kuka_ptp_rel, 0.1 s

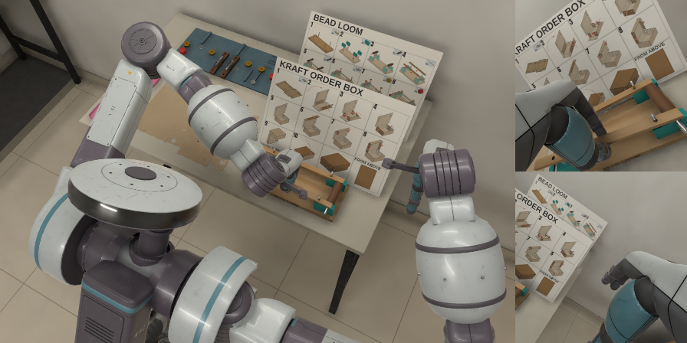R joints 120 90 -41 120 -87 94 -150, 545 -478 1127, 0 1 -100, 100 0 0, 119, tips 21 -14 152, 30 130 154, 6 130 155. L joints 147 10 -98 128 70 -96 123, 534 -152 891, 3 0 -100, -99 -10 -3, 2, tips 21 -42 153, 24 -72 155, 9 -56 79. Torso joints 252. Base. Camera -93 -442 2068, 45 28 -85, 47 -88 -5

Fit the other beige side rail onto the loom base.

L: GRIP(0.0)
